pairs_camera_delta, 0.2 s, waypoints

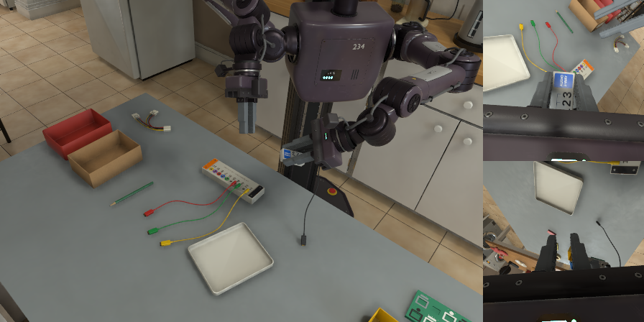R 14 -78 918, 1 99 12, 60 -10 79, 18. L 112 -15 907, -82 27 51, 1 -88 48, 29. Camera 832, 3 -74 -67

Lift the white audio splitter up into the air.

R: position x=+72 y=-32 z=-54 rotation rx=-14.1 ry=-18.1 rz=-9.4 | L: position x=+2 y=-39 z=-97 rotation rx=+13.5 ry=-20.1 rz=-7.2 grip=-29
